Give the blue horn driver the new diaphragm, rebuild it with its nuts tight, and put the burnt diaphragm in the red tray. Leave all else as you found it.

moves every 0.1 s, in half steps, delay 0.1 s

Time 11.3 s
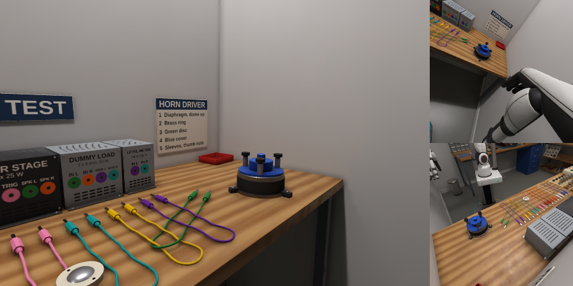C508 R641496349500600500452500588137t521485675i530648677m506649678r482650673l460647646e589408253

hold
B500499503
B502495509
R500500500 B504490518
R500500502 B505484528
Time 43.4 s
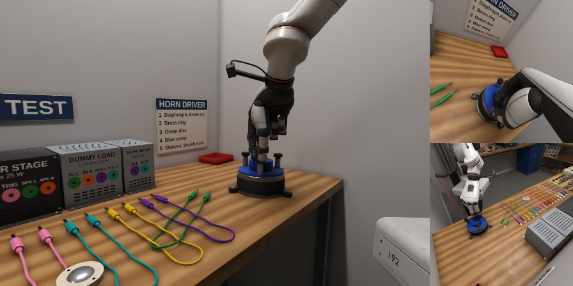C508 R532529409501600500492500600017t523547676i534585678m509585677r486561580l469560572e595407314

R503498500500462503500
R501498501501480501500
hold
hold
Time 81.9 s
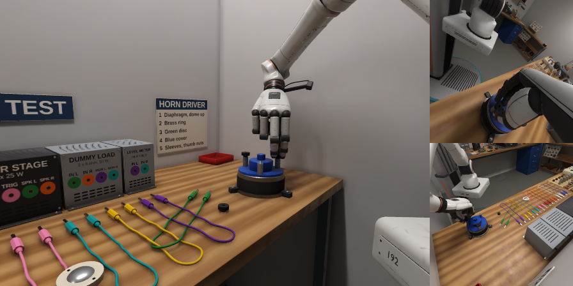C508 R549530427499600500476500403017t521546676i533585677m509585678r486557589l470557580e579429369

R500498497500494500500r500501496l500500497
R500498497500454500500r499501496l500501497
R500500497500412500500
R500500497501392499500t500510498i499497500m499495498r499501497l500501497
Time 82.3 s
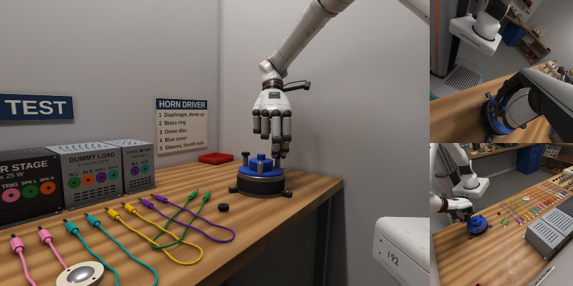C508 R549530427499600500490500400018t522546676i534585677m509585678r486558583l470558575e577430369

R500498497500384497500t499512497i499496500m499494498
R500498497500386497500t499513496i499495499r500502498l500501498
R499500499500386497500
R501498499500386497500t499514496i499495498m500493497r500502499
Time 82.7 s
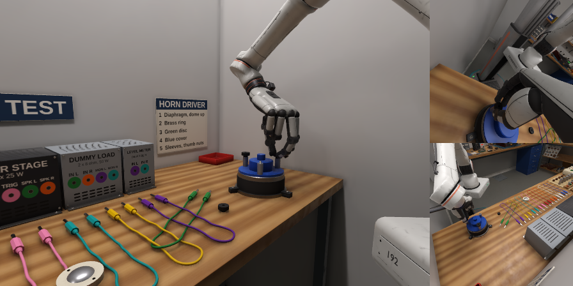C508 R548530427498600500559501419017t522546676i533584678m508584677r486559581l469559573e568428364

R501498499500384497500
R501498499501384499500
R500498497501386499500
R500498497501386499500
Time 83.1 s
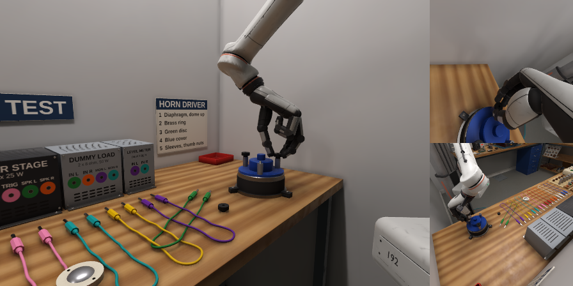C508 R548530427499600499600501503017t522546676i533584677m508584677r486561580l469560572e570418348

R501498499503388500500
R501498499503394500500
R500498497501398501500
R501498499501412501500
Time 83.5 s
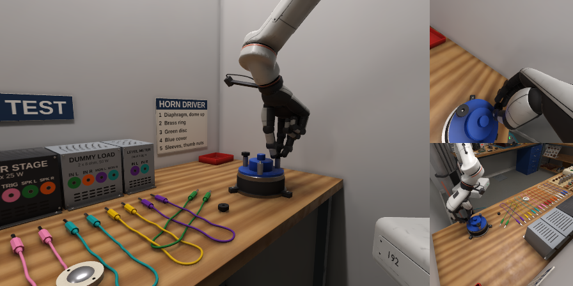C508 R548530427501600499565500576017t522546676i533584677m508584677r486561580l469560572e583410330

R503498497503430503500
R501498499503446503500
R501500499501450501500
R501500499501452501500
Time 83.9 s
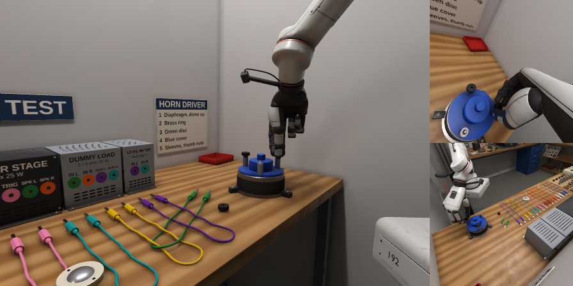C508 R548530427501600499514501599016t522546676i533584677m509584677r486561580l469560572e591408320

R501498499501468501500
hold
Rt498513496i500496499m500494498
Rt498510498i500497500m500496499
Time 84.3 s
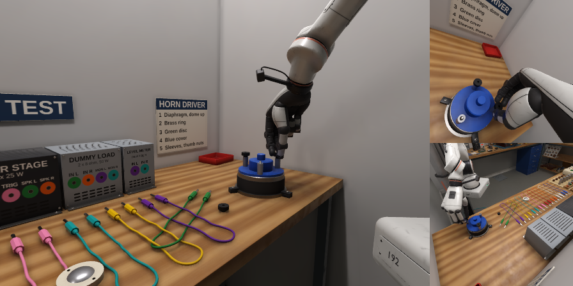C508 R548530427501600500491500600016t522547676i533584677m509584677r486561580l469560572e593407318

Rt498508498i500498500
Rt499503499i499499499m500498499
Rt500500499i499500499m500500499
R500500500500516500500t500499500i500501500m500501500
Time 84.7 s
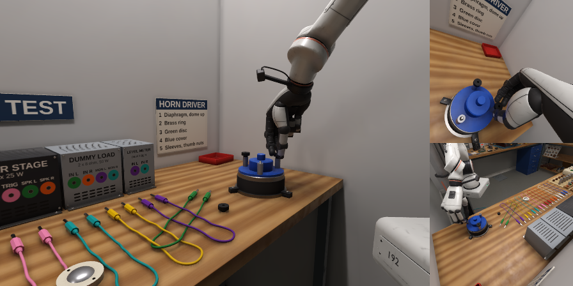C508 R549529427500600500491500600018t522546676i533585677m509585678r486561580l469560572e593407318

R500500500500536500500t500499500i500502500m500502500
R500498500500546500500t500498500i500503500m500502500
R500498500500550500500t500496500i500505500m500505500r500500501l500500501
R499498499501554499500t500495500i500505501m500506500r500498506l500500504
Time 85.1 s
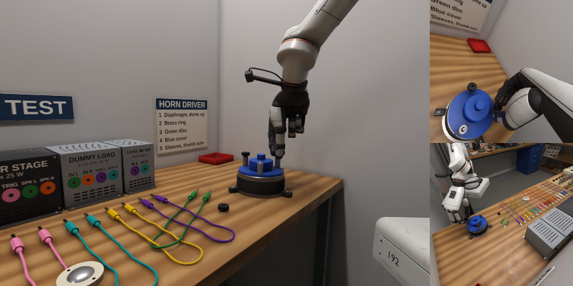C508 R549529427500600500518500598023t521543676i533588677m509587678r486561580l469560572e592408320

R499500499500570497500t500497500r500498505l501497507
R499500501499586499500i500502500r500498509l501496508
R499502501499600499500i500501500m500501500
R499502499499604499500r500499507l500500502
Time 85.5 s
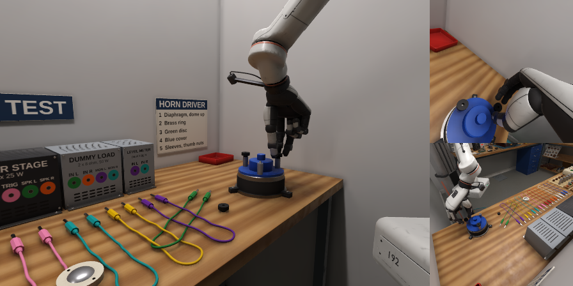C508 R549529428499600501569500572032t521540676i533592678m509593678r486558588l469556580e584409328

R499502499499608499500r500500503l501500502
R499502499496612498500r500500502l501500502
R499502499496612498500r500500501
R500502497497614500500l500500502
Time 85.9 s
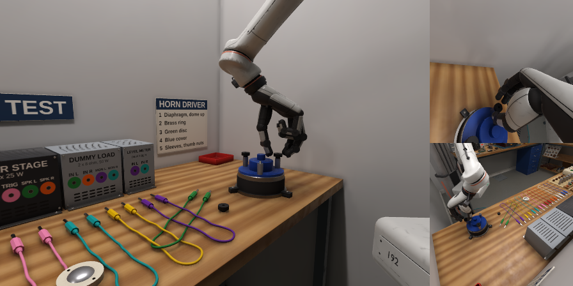C508 R549529428500600501600500498032t521539676i533593678m509593678r486557593l470556583e571417346

R500502497499616501500
R500502497499614501500
R500502497497612503500
R501500499498616504500
